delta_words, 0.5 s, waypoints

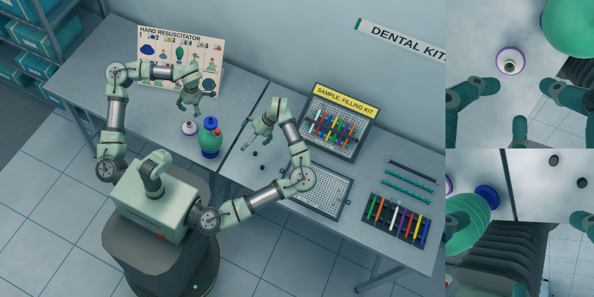R 171 1460 816, -37 93 -5, 42 12 -90, 117, tips 0 -67 147, 58 34 147, -57 33 147. L -82 1458 957, -1 100 -1, 48 0 -88, 50, tips 0 33 147, 28 -16 147, -28 -16 147. Base. Camera 1673, 3 89 46, 100 -4 0

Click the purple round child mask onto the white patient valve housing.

R right 70 up 38 near 60 tipaway 1 cw 11 tipright 21 close 22t500507501i484491500m516491500 L left 19 down 116 away 23 ccw 2 close 1t500500500i500499500m500501500 B500500500
